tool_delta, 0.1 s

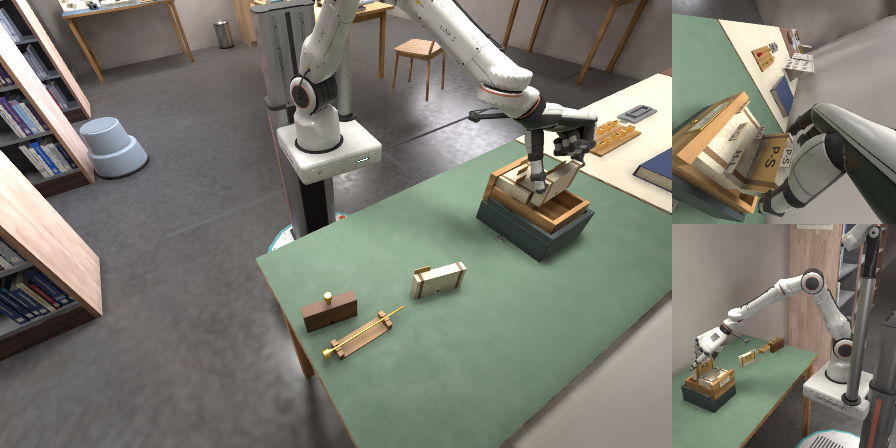R 521 486 642, 35 85 -40, 86 -11 50, 83, tips 22 -5 177, 22 136 178, 9 64 89, -15 61 80, -31 60 72. Base. Camera 1492, -4 70 71, 100 6 0

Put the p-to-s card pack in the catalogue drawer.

R507496509500500500485t499517502i500483502m500500500r500500500l501500500 B500500500
